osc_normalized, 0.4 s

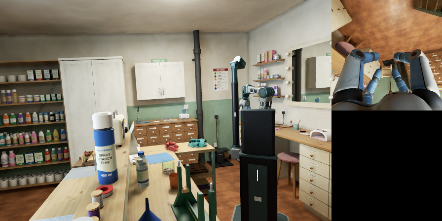R 502 160 288, 35 13 -93, 36 90 26, 50, tips 0 -38 158, 38 0 157, 0 31 158, -31 0 159. Base. Camera -1662 -70 564, 87 48 -10, 47 -88 -6

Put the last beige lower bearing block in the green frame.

[0.000, 0.005, 0.000, 0.000, 0.000, 0.000, 0.56, 0.000, 0.000, 0.000, 0.000, 0.000, 0.000, 0.000, 0.000, 0.000, 0.000, 0.000, 0.000, -0.271, 0.008, -0.098]
